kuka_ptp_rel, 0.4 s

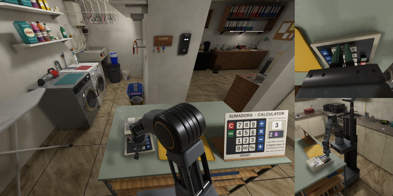R joints -28 21 122 0 37 25, 392 179 62, 0 0 -100, -7 100 0, 10. Torso joints 497. Base. Camera 28 159 702, 82 -7 -57, -9 -100 0

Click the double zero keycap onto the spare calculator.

GRIP(0.0)
